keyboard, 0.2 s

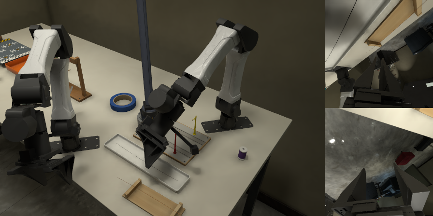R -281 605 489, 16 86 -49, 96 -25 -14, 75. L -39 631 572, -61 65 -44, 5 -53 -85, 15. Camera 1521, 0 60 80, 100 0 0

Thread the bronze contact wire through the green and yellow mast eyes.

L> a25 f6 w3 k6 e12 l7
